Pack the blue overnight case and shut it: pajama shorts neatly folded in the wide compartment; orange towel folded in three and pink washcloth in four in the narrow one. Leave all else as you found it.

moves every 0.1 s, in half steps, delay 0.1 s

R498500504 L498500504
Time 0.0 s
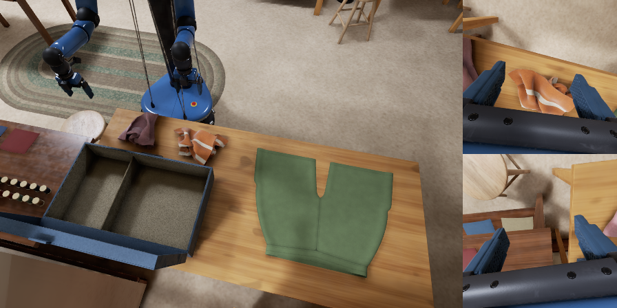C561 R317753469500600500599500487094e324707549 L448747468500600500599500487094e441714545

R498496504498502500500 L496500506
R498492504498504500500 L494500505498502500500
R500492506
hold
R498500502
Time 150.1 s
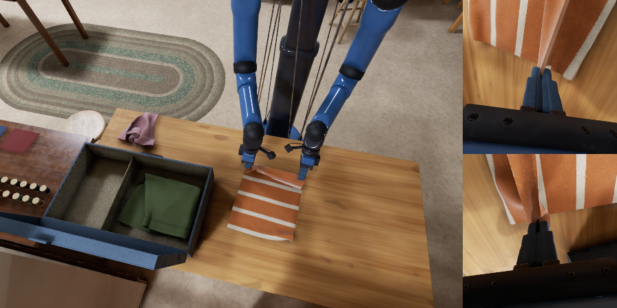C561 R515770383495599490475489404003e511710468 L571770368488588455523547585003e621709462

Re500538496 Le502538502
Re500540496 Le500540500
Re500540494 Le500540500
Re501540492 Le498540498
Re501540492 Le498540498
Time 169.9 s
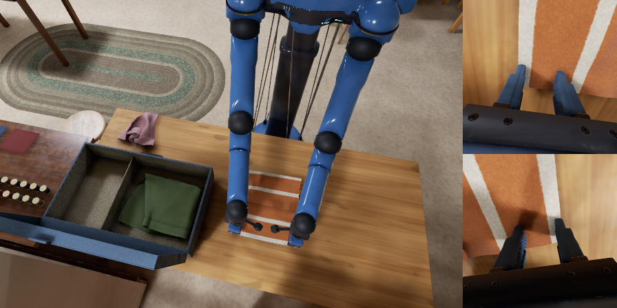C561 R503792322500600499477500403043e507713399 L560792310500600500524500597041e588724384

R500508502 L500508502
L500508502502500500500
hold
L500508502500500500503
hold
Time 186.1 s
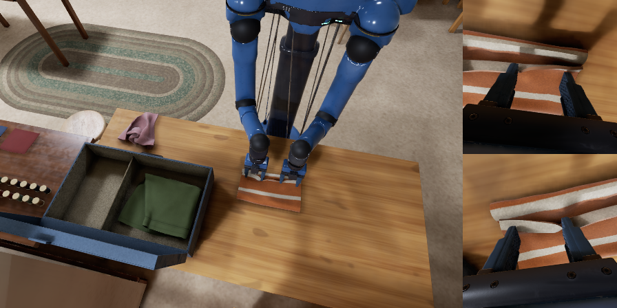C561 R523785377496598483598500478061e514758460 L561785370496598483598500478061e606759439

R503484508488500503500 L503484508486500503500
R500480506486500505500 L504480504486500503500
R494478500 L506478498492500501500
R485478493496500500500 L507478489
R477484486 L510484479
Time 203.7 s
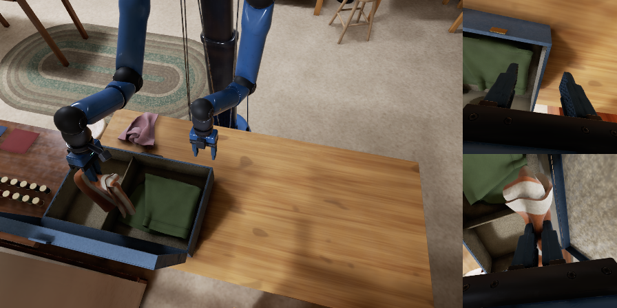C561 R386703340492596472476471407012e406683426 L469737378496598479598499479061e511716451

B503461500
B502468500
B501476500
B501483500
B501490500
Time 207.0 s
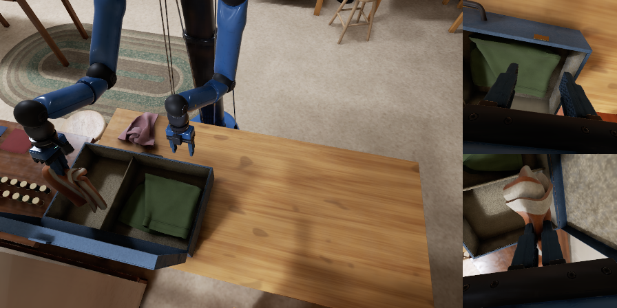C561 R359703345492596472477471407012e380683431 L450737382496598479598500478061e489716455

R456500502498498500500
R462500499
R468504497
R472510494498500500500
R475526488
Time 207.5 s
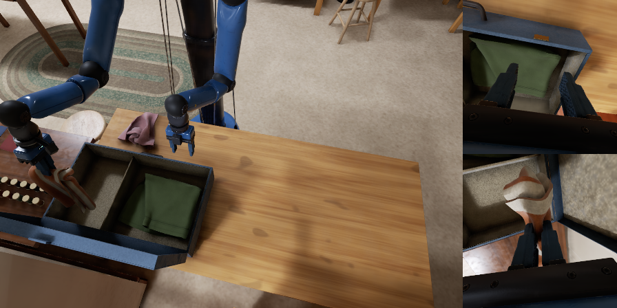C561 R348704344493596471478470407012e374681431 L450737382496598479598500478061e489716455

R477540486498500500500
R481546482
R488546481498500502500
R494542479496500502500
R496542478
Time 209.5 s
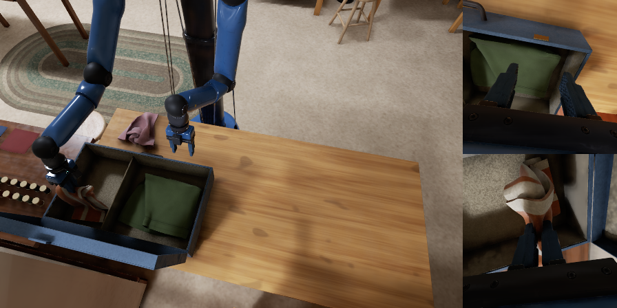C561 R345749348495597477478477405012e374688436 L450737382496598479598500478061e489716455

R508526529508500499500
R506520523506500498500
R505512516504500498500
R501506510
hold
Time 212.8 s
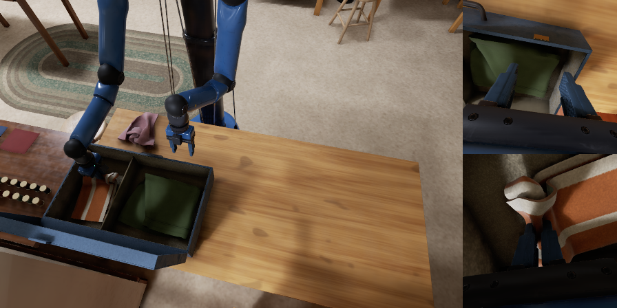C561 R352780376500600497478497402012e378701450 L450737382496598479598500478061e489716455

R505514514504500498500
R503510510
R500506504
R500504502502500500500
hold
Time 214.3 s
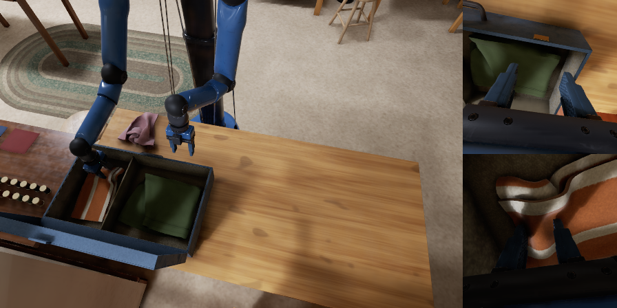C561 R353785382500600500478500402040e379704454 L450737382496598479598500478061e489716455

R503500508500500500510
R503500508
R502500506
R500500504
hold
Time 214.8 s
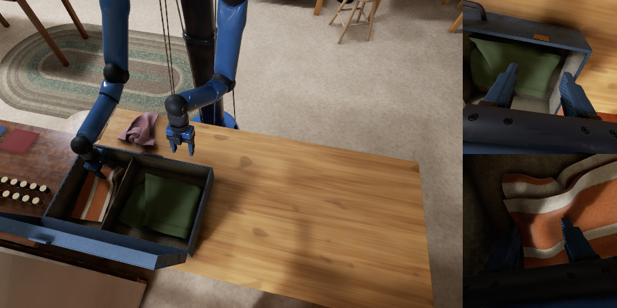C561 R354784383500600500478500402060e380705456 L450737382496598479598500478061e489716455

hold
R500492500
R500482500
R500472500
R502466500
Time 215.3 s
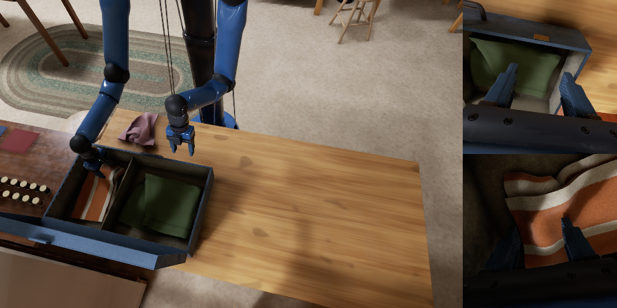C561 R354782384500600500478500402060e380706457 L450737382496598479598500478061e489716455

R502460502
R500456502
R498456500498500500500
R500456500
R504456504496500500500
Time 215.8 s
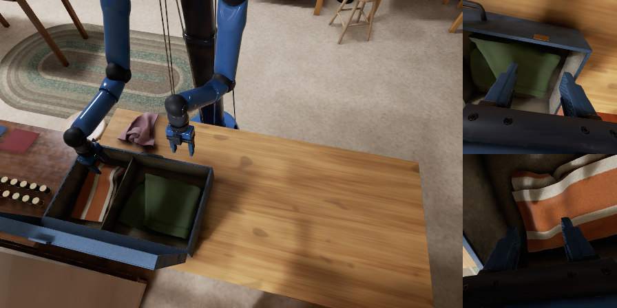C561 R354770384500600499478499402060e381707459 L450737382496598479598500478061e489716455

R507456507494500502500
R509458511494500502500
R511460515494500502500
R513464515494500502500
R513468515494500502500
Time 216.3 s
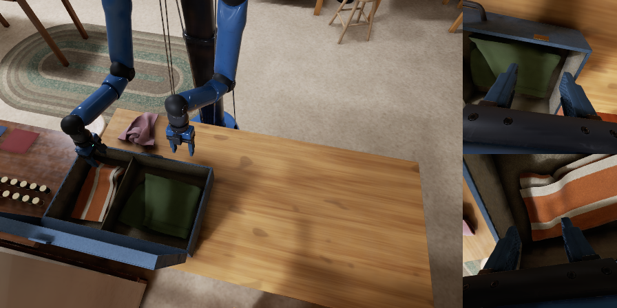C561 R356759386498600493478493403060e383710464 L450737382496598479598500478061e489716455

R509474513
R507484509496500500500
R504490504
hold
R500500500
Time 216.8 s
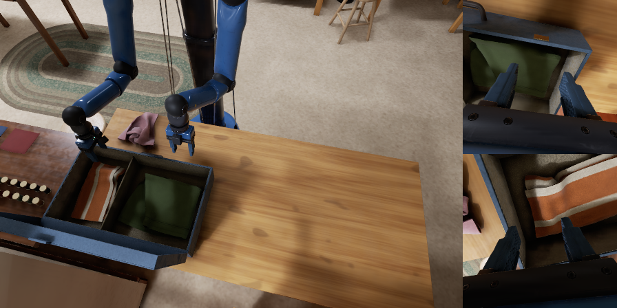C561 R358754389498599489478489403060e385712469 L450737382496598479598500478061e489716455

hold
hold
hold
R500500500502494502500
R502500498502488502500
R502498496500482502500
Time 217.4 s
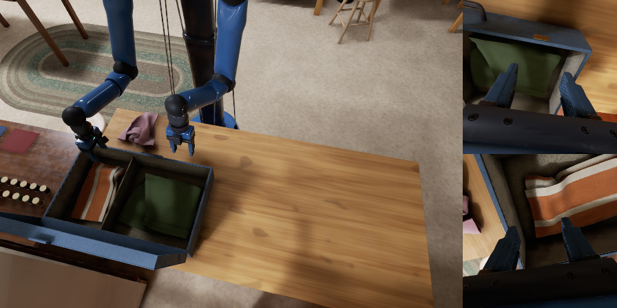C561 R358754389498599490480490403060e385712469 L450737382496598479598500478061e489716455

R502498494500476502497
R503500492502470502500
R503500492504466502500
R502500494502464502500
R502500494502464504495
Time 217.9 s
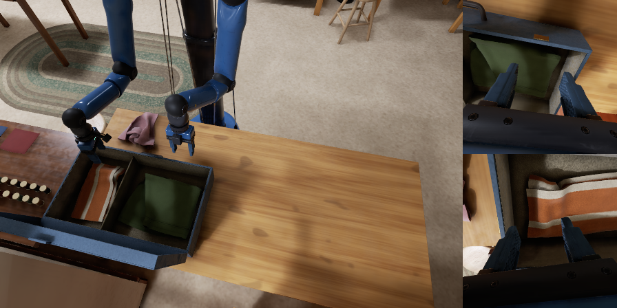C561 R359754387498600491505491400059e384711467 L450737382496598479598500478061e489716455

R500502494502466504500
R501502492502466502500
R500502494502466502500
R501500492502464504497
R501500492502464504500
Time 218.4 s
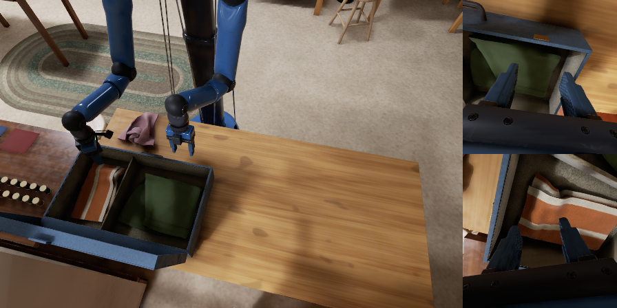C561 R359755385498600492537493408054e384710465 L450737382496598479598500478061e489716455

R500502494502466502500
R500504494504466502500
R500502494502466504500
R500502494502466504500
R498504494502464504496
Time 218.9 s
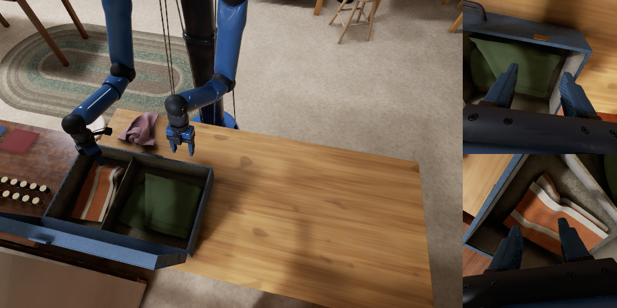C561 R359755383497600493566497425051e384709463 L450737382496598479598500478061e489716455

R499504492502464504500
R499506492502466502500
R499514492502466502500
R499524492500466500500
R499536492500464500500
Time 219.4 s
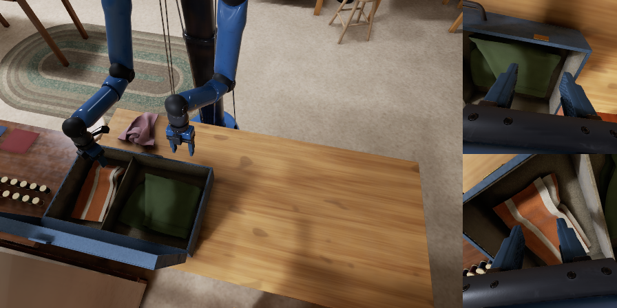C561 R359757381496600494587500451047e384708461 L450737382496598479598500478061e489716455

R498546494500466500500
R500552496500474500500
R500550498500484500500
R500546500500492500500
R500542502
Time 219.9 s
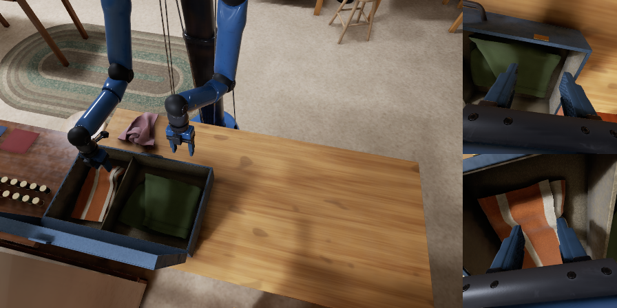C561 R359770380498600494597500476047e383708459 L450737382496598479598500478061e489716455

R500532502
R502524504
R502512502
hold
R500498500
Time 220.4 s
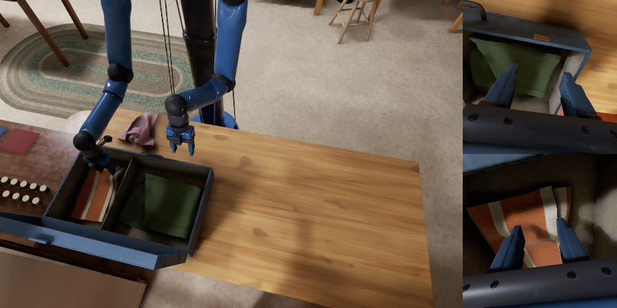C561 R359778380498600494597500477047e383707459 L450737382496598479598500478061e489716455

hold
hold
R498502500
R496504500
R494506498498498500500
R494508500
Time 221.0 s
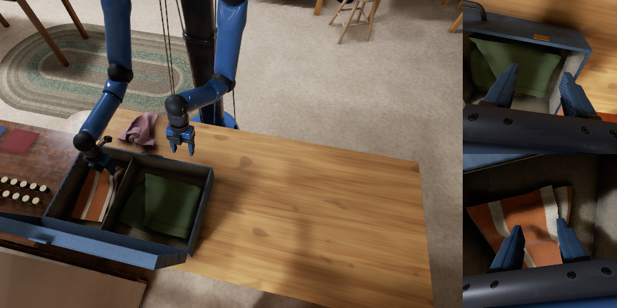C561 R358779380498600494597500477047e383707459 L450737382496598479598500478061e489716455

R494508500
R496510500
R498510500
R498512502
R498510502
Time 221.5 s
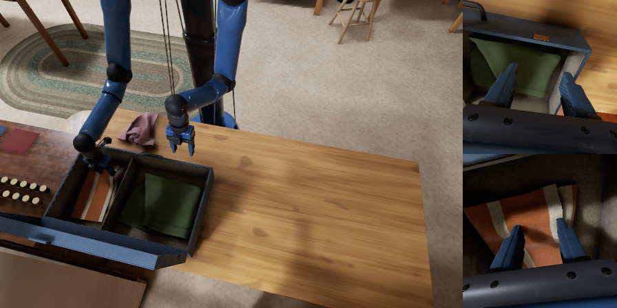C561 R357781380499600493598500478047e382707458 L450737382496598479598500478061e489716455

R500510504
R502510506
R501512508
R501512508
R501510508
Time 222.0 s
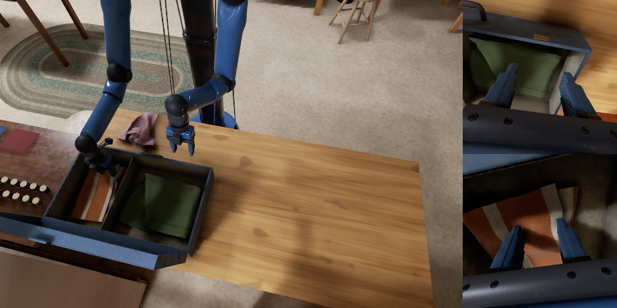C561 R357784381499600493598500478047e382707459 L450737382496598479598500478061e489716455

R501508508
R502506506
hold
hold
hold
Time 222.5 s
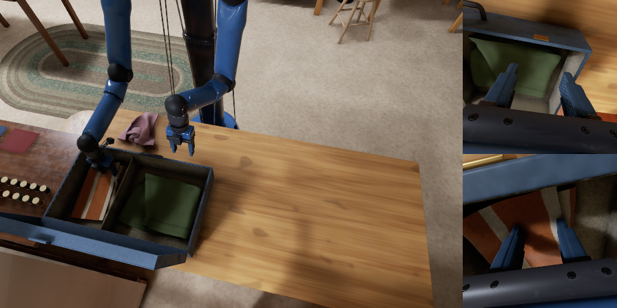C561 R357786382499600493598500478047e382708460 L450737382496598479598500478061e489716455

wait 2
R500502500
R500504500
hold
R500502504
R502502506
R501504508
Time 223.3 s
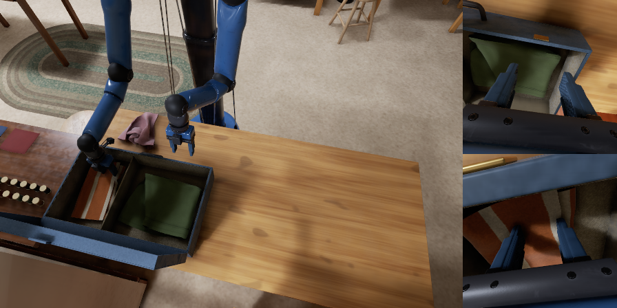C561 R357786383498600493598500478047e382708460 L450737382496598479598500478061e489716455

R501504508
hold
hold
hold
R500496500
R502488502
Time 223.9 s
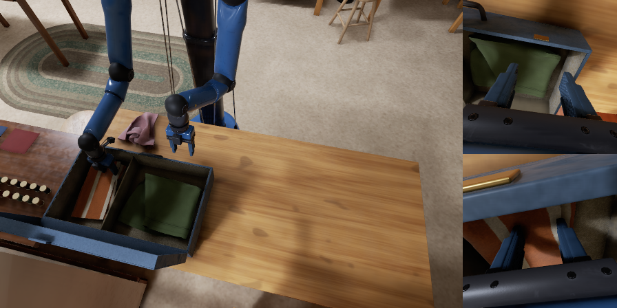C561 R358786383498600493598500478047e383709461 L450737382496598479598500478061e489716455

R502482502
R502474502
R500466500
R500464500
R500466500
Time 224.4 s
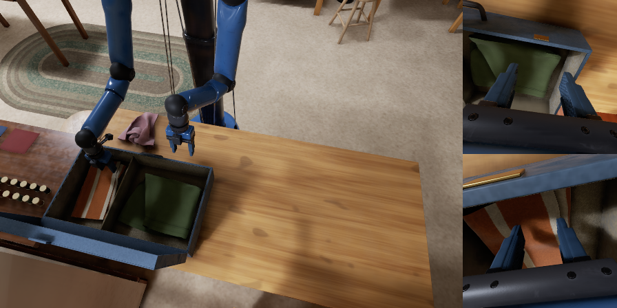C561 R358780384498600493598500478047e383710463 L450737382496598479598500478061e489716455

R500470500
R500476500
R500484502502502500500
R500492500
R502496500500500500500
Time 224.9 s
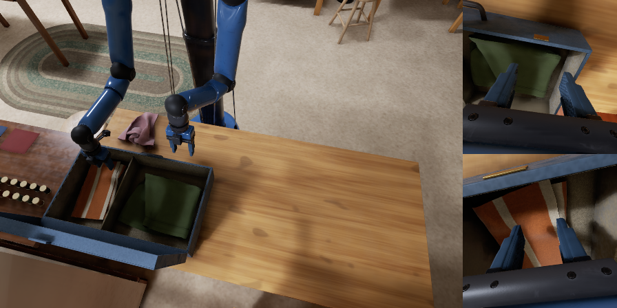C561 R358773384498600493597500477047e384710464 L450737382496598479598500478061e489716455

hold
hold
R500484500498500500500 L500500502
R500466500498500500497 L502500504500502500496
R502448498496500502500 L503500508
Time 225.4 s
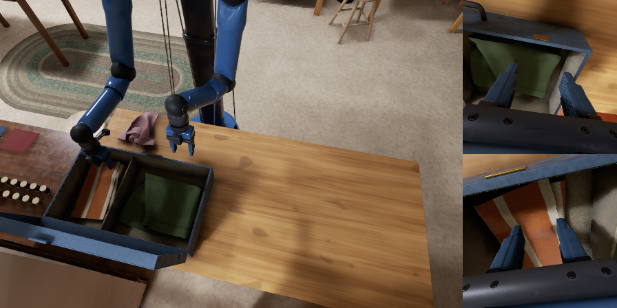C561 R358771384498600492597500477047e384710464 L450737382496598479598500478061e489716456

R506436498494502502500 L503500510500504500491
R512434499494502502500 L505500512
R516438497494502502497 L505500514502504500493
R522448498494504502500 L505500514500508500500
R530460498494504502500 L507502515498508502497
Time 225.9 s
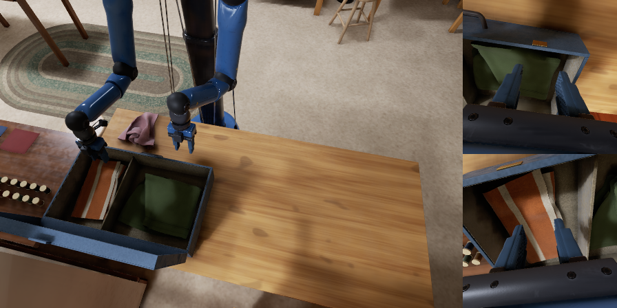C561 R361754383497599487597500476041e385711466 L451737386495598480597500474049e491717458

R546468498494504502500 L509502519498508502500
R561470495494506502500 L509502519498510500496
R575474496494506502500 L508506521498510500500
R583480497494506502497 L510506521498508502500
R583484497494504502500 L510506521498508502500
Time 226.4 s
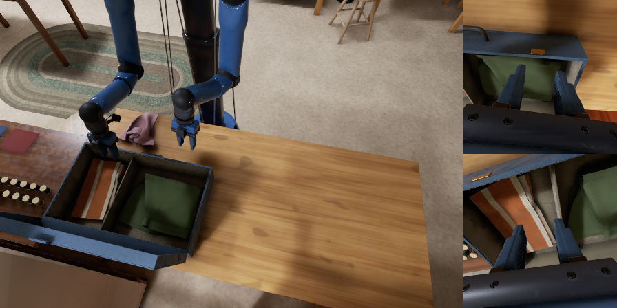C561 R377746383494598481596500471041e390713469 L453739391492597478594500466042e494718463

R579490496494504502500 L509504517498506500496
R564496497 L507504515500504500500
R548498498498502500500 L505504510500504500500
R526498498
L500500502
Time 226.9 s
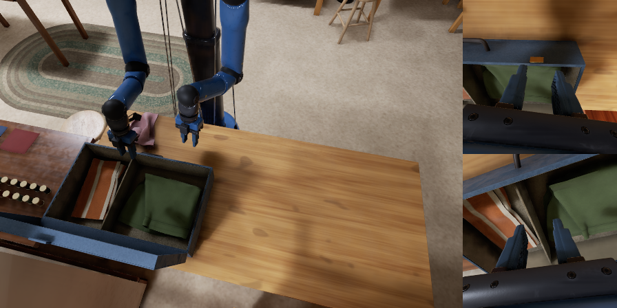C561 R394744382492597477595500468038e397714471 L456740395491597478592500461038e497719469

hold
hold
hold
B497497500
B492493500
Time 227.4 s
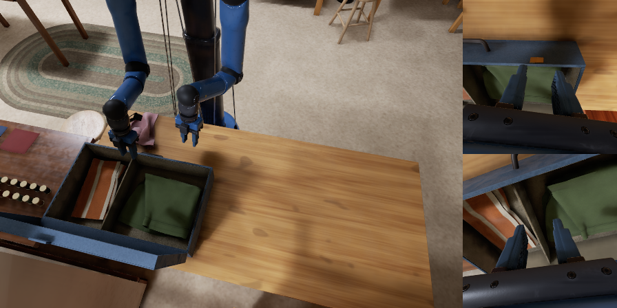C561 R394744382492597477595500468038e397714471 L455740395491597478592500461038e497719469

B486488500
B480483500
B475479500
B470475500
B466471500
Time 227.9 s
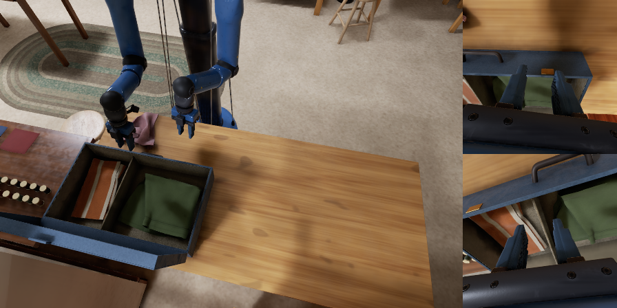C561 R389744394492597477595500468038e392714481 L450740407491597478592500461038e493719479

B463469500
B462467500
B460465501
B459465501
B458465500
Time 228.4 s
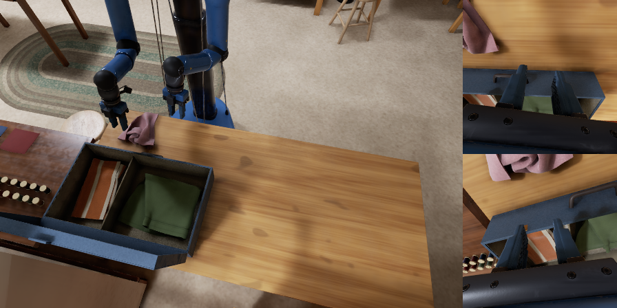C561 R377744419492597477595500468038e380714505 L438740432491597478592500462038e481719503

B459466500
B461467500
B464469500
B468472501
B471474502
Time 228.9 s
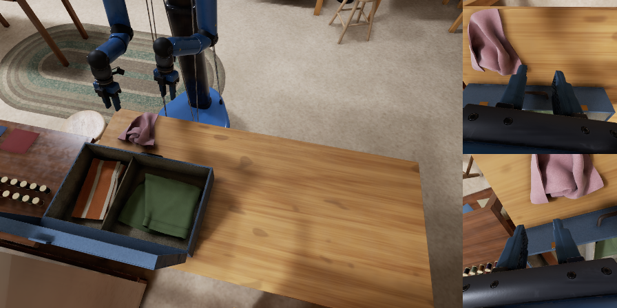C561 R364744443492597477595500468038e368714531 L425740456491597478592500461038e469719529

B475479500
B480484499
B486489499
B492494500
hold
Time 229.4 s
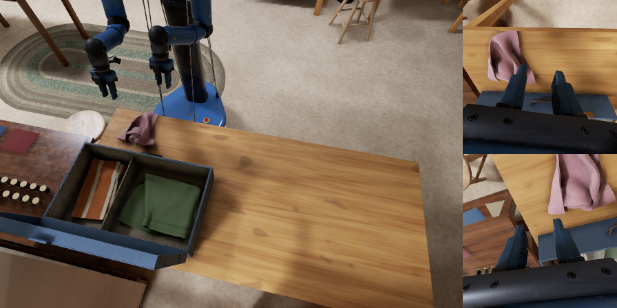C561 R358743459492597477595500468038e361714547 L419739471491597477592499462038e463719546

hold
hold
hold
hold
L499498508
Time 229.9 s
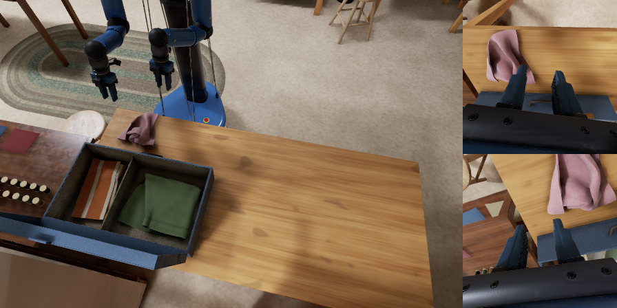C561 R359744457492597477595500468038e361714547 L420740469491597478592500462038e462719546

hold
hold
R502502494502500502500 L500504500500496504500
R504500494502500504500 L496504504499490508500
R506498495502502506500 L493504507499486514500
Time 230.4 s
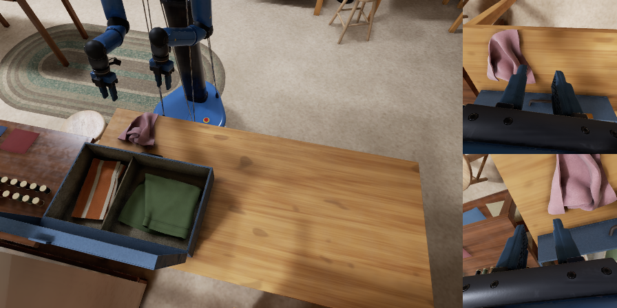C561 R359744456491597478595501468038e361714547 L419740470490597477593502464038e463719547

R509498491502502506500 L491504509497482518500
R511498487503500508500 L491506509496478520500
R509500483503500510500 L489508509496474522500
R510500479503502510500 L489510507496474524500
R512500481503502510500 L489510507496474524500
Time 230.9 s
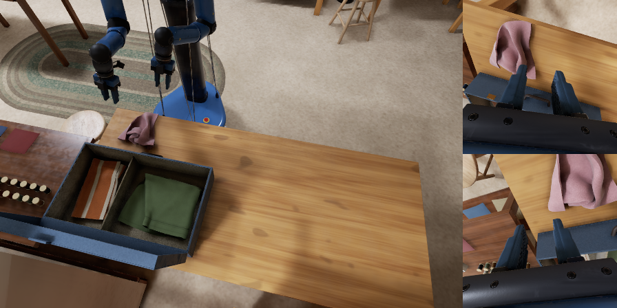C561 R361744452484597481594509467038e363712542 L416742471478593471597518483038e466719553

R511498483503502510500 L489508507496474524500
R511498485503502510500 L489508509496474524500
R509498483503502510500 L489508509496474524500
R511498483503502510497 L489508509498474524500
R511498483503502510500 L489508507498474524500
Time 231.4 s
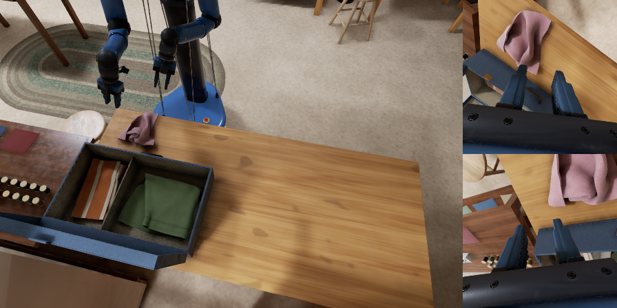C561 R364743446474595485592520466038e367708535 L413744473466586461592539506038e472717563

R512498481503500510500 L489508507496474524500
R511500483505500508500 L491508507496474524500
R509498483505502508500 L491508507496474524497
R509498483503502510500 L491506507496474524500
R511498483503502510500 L491506507496474524500
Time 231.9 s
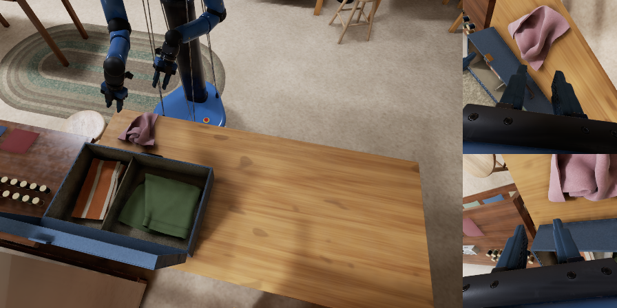C561 R367743441465593489589530466038e371703527 L411746474459576449577559526038e478715571

R511498483503502510500 L491508507496474524500
R511498483503500510500 L491508507496474524500
R511498483503500510500 L493508507496474522500
R509496483503502510500 L493508507496472522500
R509496483503502510500 L491508507496472524500
